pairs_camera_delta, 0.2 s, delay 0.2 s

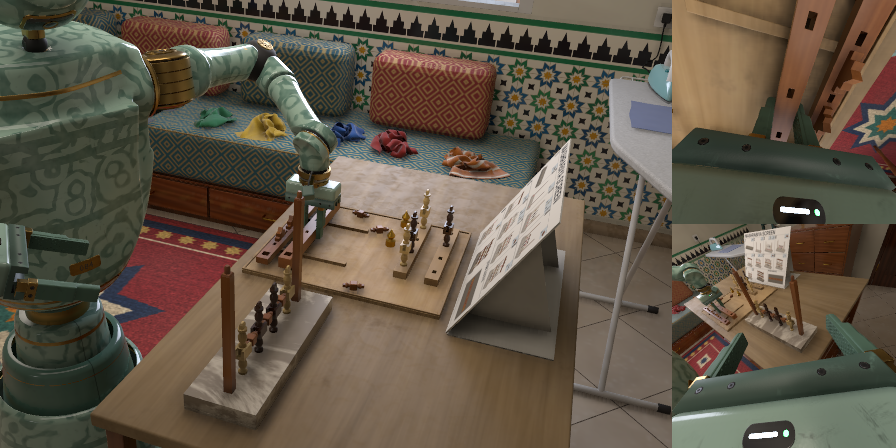R -330 58 906, 84 15 51, 40 45 -80, 110. L -53 16 1533, -5 88 47, -94 -20 27, 25. Base. Camera 752, 6 -89 -46

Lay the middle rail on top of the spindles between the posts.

R: position x=+0 y=+0 z=+0 rotation rx=+0.0 ry=+0.1 rz=+0.0 | L: position x=+7 y=-37 z=-49 rotation rx=-0.4 ry=+0.2 rz=+0.5 grip=-25
